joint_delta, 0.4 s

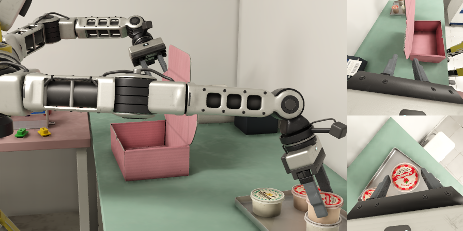R joints 93 38 -107 24 -88 64 -150, 635 -542 77, 31 -29 -91, -67 -74 0, 82. L joints 107 55 -105 80 147 -66 -89, 525 197 203, 12 -78 -62, -96 7 -27, 41. Torso joints 340. Base. Camera 31 -1383 519, 31 91 -26, 95 -33 0

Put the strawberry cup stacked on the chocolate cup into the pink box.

R500500500502499500502496
